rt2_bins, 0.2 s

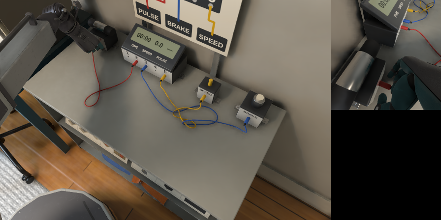R 683 526 39, 29 47 -83, 27 -87 -40, 20, tips 16 20 106, 17 75 106, 7 36 86, -8 32 78, -18 32 70. Base. Camera 456 -329 827, 29 42 -86, 79 -61 -3

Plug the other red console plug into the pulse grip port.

0 118 125 144 131 126 129 200 128 128 128 128 128 128 128 128 128 128 128 128 128 128 128 128 128 128
